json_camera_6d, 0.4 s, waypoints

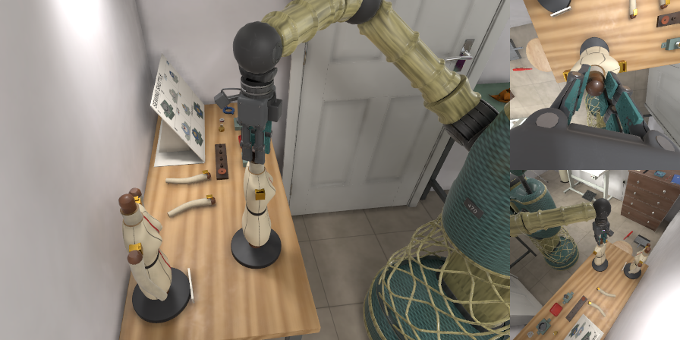R 3 -45 740, 0 74 68, 34 -64 70, 27. Base. Camera 1614, 0 -74 -67
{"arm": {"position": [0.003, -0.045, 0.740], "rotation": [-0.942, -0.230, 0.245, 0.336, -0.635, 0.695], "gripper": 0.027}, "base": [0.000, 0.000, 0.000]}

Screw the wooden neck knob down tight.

{"arm": {"position": [0.003, -0.046, 0.740], "rotation": [-0.901, -0.297, 0.315, 0.433, -0.607, 0.666], "gripper": 0.014}, "base": [0.000, 0.000, 0.000]}
